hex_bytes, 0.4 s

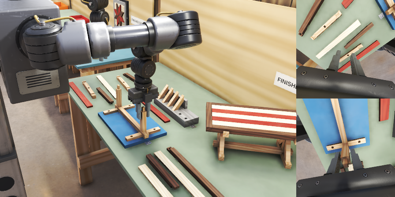R -15 599 1017, 0 100 0, 87 0 50, 28. L -232 512 1459, 2 100 2, -44 3 -90, 28. Base. Camera 714, 0 46 89, 100 -1 0

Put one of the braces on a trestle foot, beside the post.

7FE7FF5E8800800800BE4C2E8579288A48A551DB75800800800
